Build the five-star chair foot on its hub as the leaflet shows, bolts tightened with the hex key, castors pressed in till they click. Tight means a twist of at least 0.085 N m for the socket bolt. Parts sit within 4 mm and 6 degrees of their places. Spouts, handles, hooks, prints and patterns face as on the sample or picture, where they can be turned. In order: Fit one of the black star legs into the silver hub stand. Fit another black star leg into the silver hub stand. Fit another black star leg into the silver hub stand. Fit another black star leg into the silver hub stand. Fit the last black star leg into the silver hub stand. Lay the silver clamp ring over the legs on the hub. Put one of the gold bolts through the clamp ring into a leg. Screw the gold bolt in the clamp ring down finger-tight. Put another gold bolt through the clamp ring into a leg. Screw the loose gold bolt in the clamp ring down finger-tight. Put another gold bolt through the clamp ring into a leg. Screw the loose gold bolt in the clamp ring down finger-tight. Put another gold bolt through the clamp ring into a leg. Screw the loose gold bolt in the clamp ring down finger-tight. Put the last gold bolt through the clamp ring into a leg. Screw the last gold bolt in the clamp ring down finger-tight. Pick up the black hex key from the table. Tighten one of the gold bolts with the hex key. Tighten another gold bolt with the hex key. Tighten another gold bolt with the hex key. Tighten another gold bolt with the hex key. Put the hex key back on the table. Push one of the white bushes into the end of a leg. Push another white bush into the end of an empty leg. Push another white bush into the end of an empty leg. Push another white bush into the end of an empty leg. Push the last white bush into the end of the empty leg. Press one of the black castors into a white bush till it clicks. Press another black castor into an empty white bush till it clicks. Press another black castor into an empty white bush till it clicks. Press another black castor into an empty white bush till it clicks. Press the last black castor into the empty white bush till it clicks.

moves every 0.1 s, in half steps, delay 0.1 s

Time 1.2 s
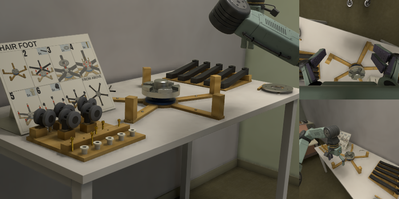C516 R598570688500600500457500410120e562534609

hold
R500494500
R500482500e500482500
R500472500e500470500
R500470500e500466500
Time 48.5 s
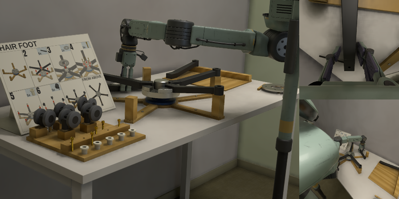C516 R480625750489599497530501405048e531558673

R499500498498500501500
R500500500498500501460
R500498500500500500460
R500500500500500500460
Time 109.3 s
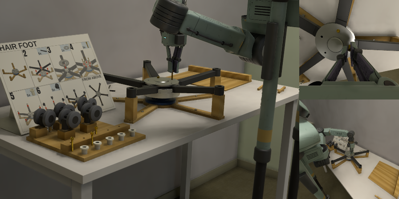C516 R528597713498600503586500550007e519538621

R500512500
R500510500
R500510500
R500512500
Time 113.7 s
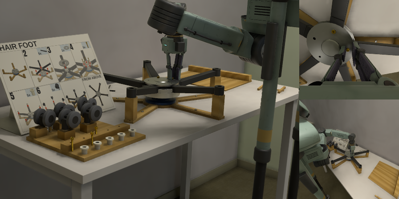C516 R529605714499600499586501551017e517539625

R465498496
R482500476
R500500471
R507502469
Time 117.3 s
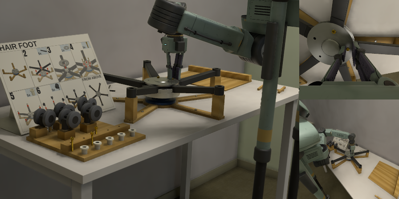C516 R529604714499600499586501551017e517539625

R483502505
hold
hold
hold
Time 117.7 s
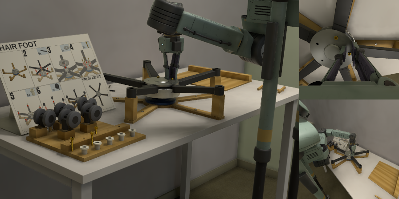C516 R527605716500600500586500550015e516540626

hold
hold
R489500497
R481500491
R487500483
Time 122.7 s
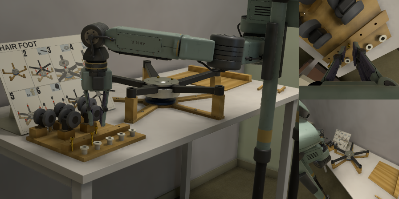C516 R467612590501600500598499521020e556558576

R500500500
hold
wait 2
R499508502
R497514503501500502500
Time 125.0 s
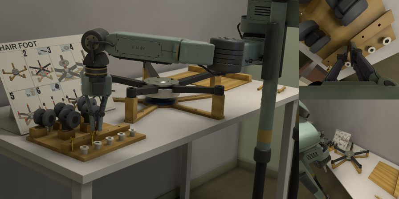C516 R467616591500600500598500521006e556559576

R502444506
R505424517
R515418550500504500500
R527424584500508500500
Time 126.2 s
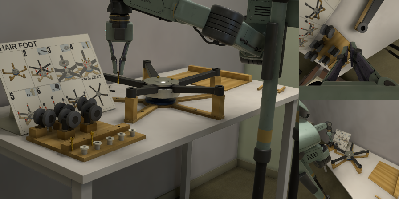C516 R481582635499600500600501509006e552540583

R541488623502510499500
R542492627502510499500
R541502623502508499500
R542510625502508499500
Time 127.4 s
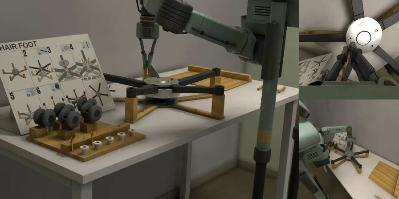C516 R504591706500600500600500491006e521537617

R501518504
hold
R500500500
hold
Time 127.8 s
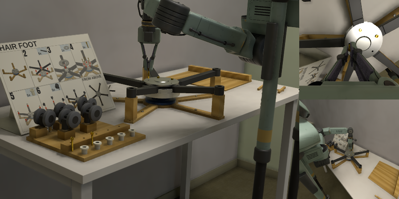C516 R505595708500600500600500490006e520539618

hold
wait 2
R500502500
R499506502499502498500
R499508502
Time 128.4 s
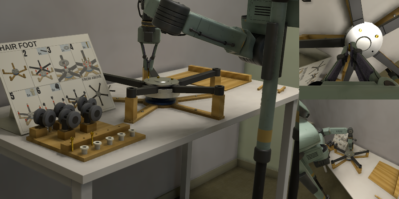C516 R505595708500600501599500490006e520539619

R499510502
R500508500
R500506500
R500506500
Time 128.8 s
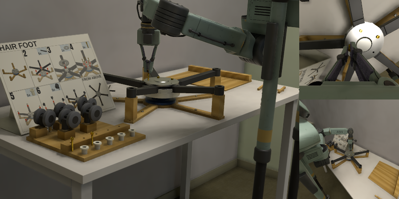C516 R505597708501600500599499489006e519540619

R500508500
R500510500
R500510500
R500512500
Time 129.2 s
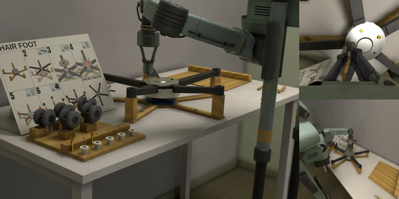C516 R505599708501600500599499489006e519541619

R500512500
R500512500
R500512500
R500512500
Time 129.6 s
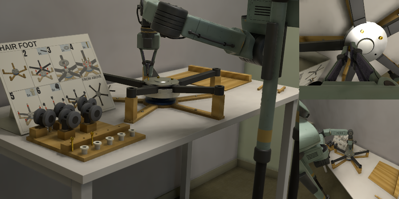C516 R505601708501600500599499489006e519541619

R500512500
R500512500
R500510500
hold
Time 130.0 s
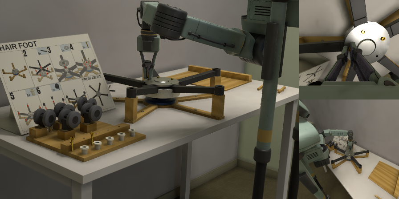C516 R505604708501600500599499489006e518543619

hold
hold
R500500500500500500509
hold
hold
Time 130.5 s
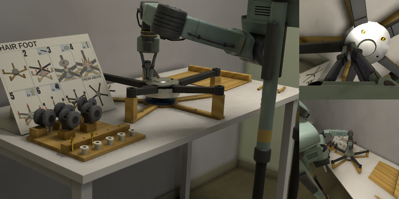C516 R505604708501600500599499489009e518543619

hold
R501500504
R503502516
R499504523499500502500
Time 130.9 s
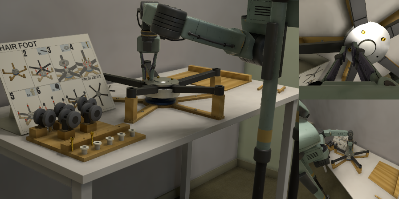C516 R505604709501600501599499489015e518543620

R488502522
R482500510
R481500491
R483500478
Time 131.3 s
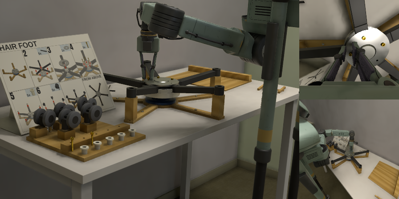C516 R505604712501600500599499489017e517543623

R488500468
R488500466
R479500465
R489500470
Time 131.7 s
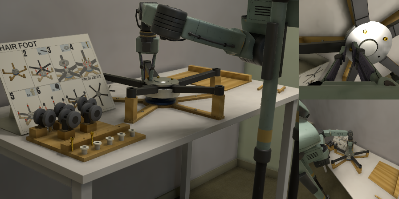C516 R504605708501600501599499489016e518543618

R511500486
R529498519
R532498536
R511500536500500500500
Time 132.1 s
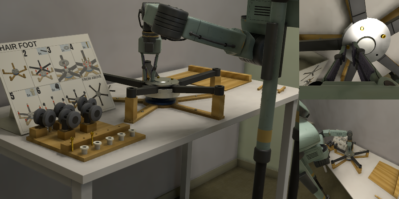C516 R506604707499600500600501490017e519543617

R484500532
R472498517
R473500493
R483500478
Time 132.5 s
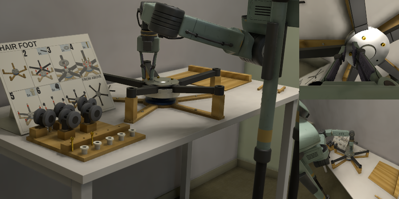C516 R505604712501600500599499489018e517542623

R488500468
R488500466
R481500464
R489500472
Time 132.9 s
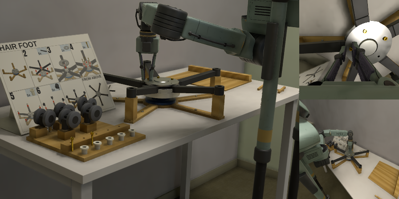C516 R504604707501600501599499489017e519543618

R510500493
R529500519
R532500536
R511500536
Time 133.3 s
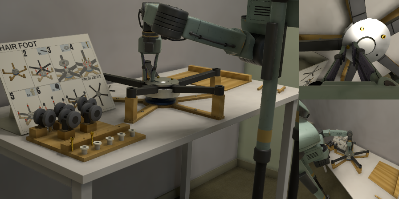C516 R506604708499600500600501490017e519542618

R486500531
R472500517
R472500492
R482500476
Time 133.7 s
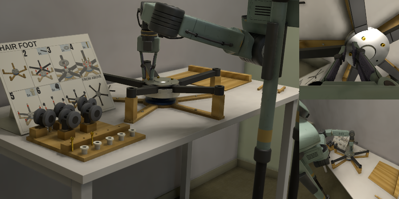C516 R505604712501600500599499489018e517542623

R488500468
R488500466
R479500465
R489500472
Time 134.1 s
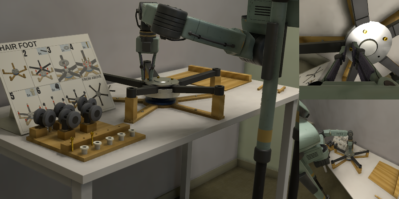C516 R504604708501600501599499489016e519543618

R511500486
R528500517
R531500534
R511500536
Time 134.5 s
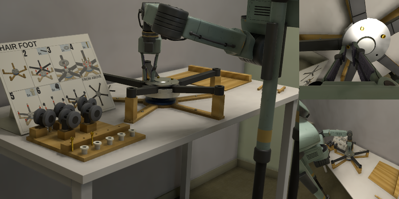C516 R506604708499600500600501490017e519542618

R486500531
R472500517
R473500493
R482502476
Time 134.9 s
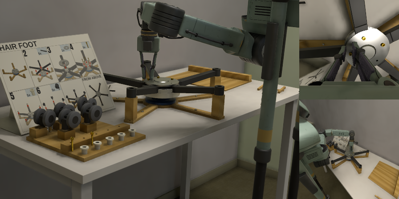C516 R505604712501600500599499489018e517542623

R488502468
R488504466
R481504464
R491502471
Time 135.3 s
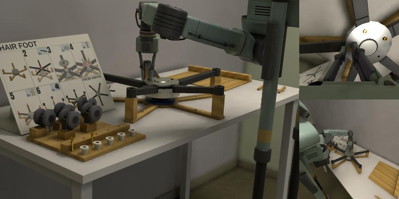C516 R504604708501600501599499489016e519543618

R514502483
R527504513
R531502534
R511502536
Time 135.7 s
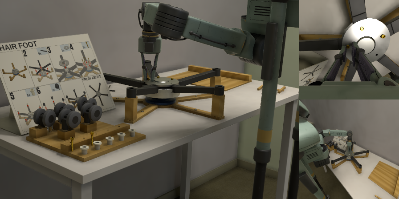C516 R506604708499600500600501490017e519541618

R484504532
R470504517
R471502494
R482502476
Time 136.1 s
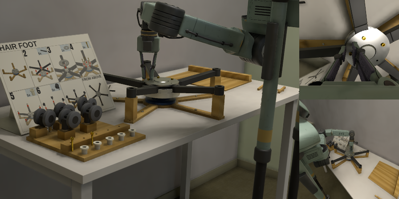C516 R504604712501600500599499489018e517542623

R488502468
R488504466
R480504462
R489502472
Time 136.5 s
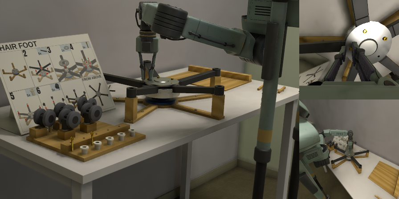C516 R504604708501600501599499489016e519542618

R511502488
R528502517
R531502534
R517500535
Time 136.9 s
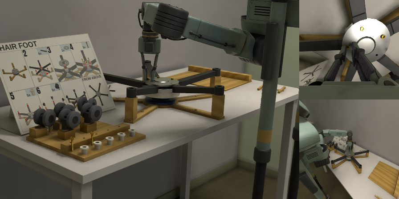C516 R506604707499600500600501490017e519542617

R500502527
R493502517
R489502505
hold
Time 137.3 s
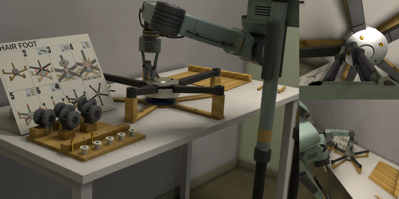C516 R506604712499600500599501490015e517541622

hold
hold
hold
R491500505
R481500506
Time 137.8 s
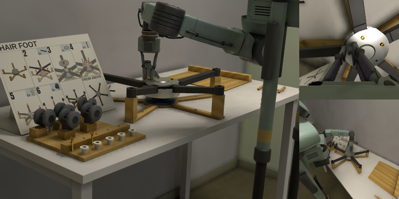C516 R505604712500600500599500490015e517542622

R482500495
R481500479
R486500469
R490502466
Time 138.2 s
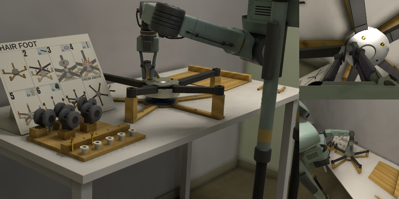C516 R505604711501600500599499490017e517542622

R483502465
R482502468
R501502481
R524502510
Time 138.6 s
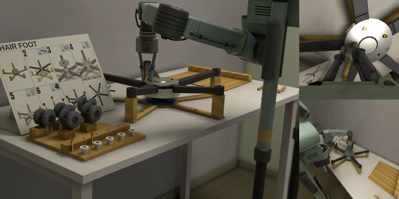C516 R504604705502600501599498489017e520543615

R532500530
R522500539
R496500535
R475500526
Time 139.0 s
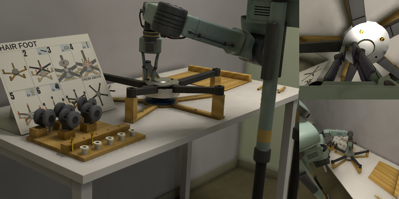C516 R506604710499600500600501490016e518541621

R470500503
R480500483
R488502472
R490502467
